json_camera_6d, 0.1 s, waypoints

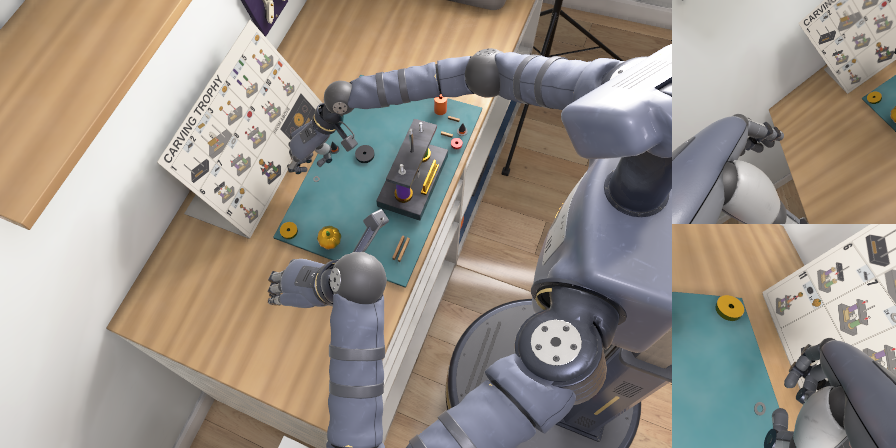R -56 -134 1498, 14 45 88, -94 35 -3, 13, tips 17 27 107, 18 67 108, 7 44 74, -10 40 66, -22 39 59. L -33 115 1024, 13 45 88, 90 32 -30, 96, tips 15 12 123, 21 -106 124, 4 -106 125, -13 -107 122, -28 -104 102. Base. Camera 2114, -13 -45 -88
{"right": {"position": [-0.056, -0.134, 1.498], "rotation": [0.321, 0.822, -0.470, -0.937, 0.349, -0.030], "gripper": 0.013, "thumb": [0.017, 0.027, 0.107], "index": [0.018, 0.067, 0.108], "middle": [0.007, 0.044, 0.074], "ring": [-0.010, 0.040, 0.066], "little": [-0.022, 0.039, 0.059]}, "left": {"position": [-0.033, 0.115, 1.024], "rotation": [0.412, -0.836, 0.363, 0.901, 0.315, -0.297], "gripper": 0.096, "thumb": [0.015, 0.012, 0.123], "index": [0.021, -0.106, 0.124], "middle": [0.004, -0.106, 0.125], "ring": [-0.013, -0.107, 0.122], "little": [-0.028, -0.104, 0.102]}, "base": [0.000, 0.000, 0.000]}

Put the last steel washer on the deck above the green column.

{"right": {"position": [-0.056, -0.132, 1.507], "rotation": [0.275, 0.842, -0.464, -0.952, 0.305, -0.011], "gripper": 0.014, "thumb": [0.017, 0.027, 0.107], "index": [0.018, 0.067, 0.108], "middle": [0.007, 0.044, 0.074], "ring": [-0.010, 0.040, 0.066], "little": [-0.021, 0.039, 0.059]}, "left": {"position": [-0.032, 0.115, 1.025], "rotation": [0.412, -0.836, 0.363, 0.901, 0.316, -0.297], "gripper": 0.096, "thumb": [0.015, 0.012, 0.123], "index": [0.021, -0.106, 0.124], "middle": [0.004, -0.106, 0.125], "ring": [-0.013, -0.107, 0.122], "little": [-0.028, -0.104, 0.102]}, "base": [0.000, 0.000, -0.001]}
